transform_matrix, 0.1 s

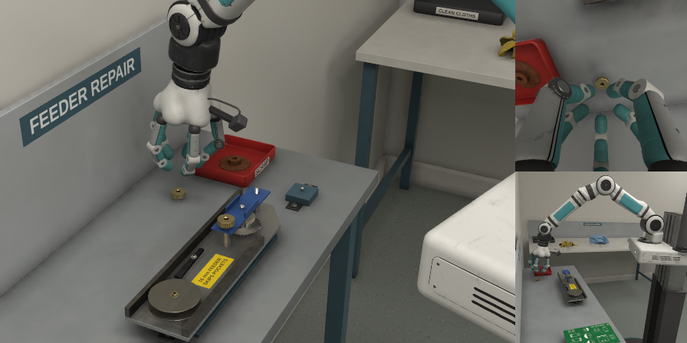R 720 61 78, 16 2 -99, 68 72 13, 36, tips 0 -26 146, 25 -8 147, 16 21 146, -15 21 146, -24 -8 147. Base. Camera -178 808 725, 60 -62 -50, -71 -70 2
matrix: -0.716 0.679 0.163 0.720 0.690 0.723 0.022 0.061 -0.103 0.128 -0.986 0.078; gripper: 0.036; thumb: 0.000 -0.026 0.146; index: 0.025 -0.008 0.147; middle: 0.016 0.021 0.146; ring: -0.015 0.021 0.146; little: -0.024 -0.008 0.147
base: 0.000 0.000 0.000

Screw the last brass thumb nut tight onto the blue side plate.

matrix: -0.893 0.445 0.067 0.726 0.447 0.895 0.017 0.064 -0.052 0.044 -0.998 0.055; gripper: 0.035; index: 0.024 -0.008 0.147; middle: 0.016 0.020 0.146
